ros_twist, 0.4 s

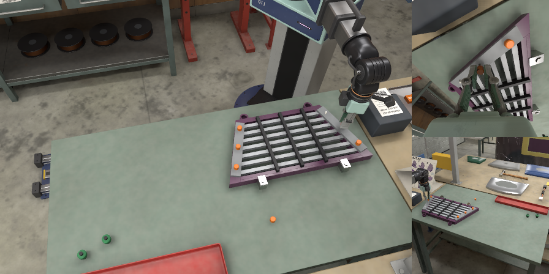R 371 469 69, 0 0 -100, 81 59 0, 14. Base. Camera 1166 628 965, -40 -40 -82, -70 71 -1

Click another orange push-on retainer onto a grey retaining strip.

twist: {linear: {x: 0.000, y: 0.000, z: -0.043}, angular: {x: 0.00, y: 0.00, z: 0.00}}
gripper: {position: 0.000}
cmd_vel: {linear: {x: 0.000, y: 0.000}, angular: {z: 0.000}}
